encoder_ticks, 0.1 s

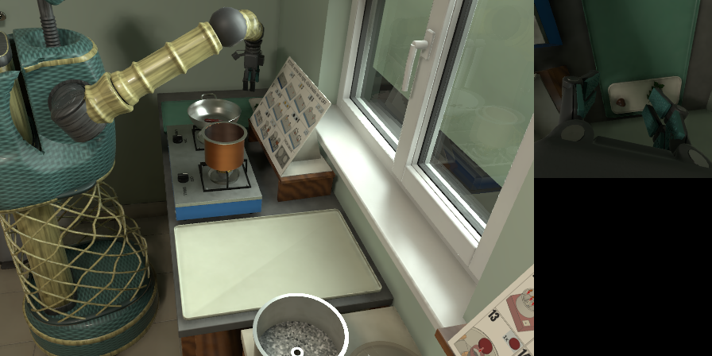R joints 120 10 56 83 -53 -66 93, 804 99 188, 2 6 -100, 60 80 6, 80. Torso joints 557. Base. Camera -42 -1590 1006, 40 72 -57, 89 -46 5
3416,2163,2682,2995,1441,1300,3110,80,557,0,0,2048

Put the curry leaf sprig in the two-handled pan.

3364,2096,2674,2874,1447,1280,3095,80,557,0,0,2048
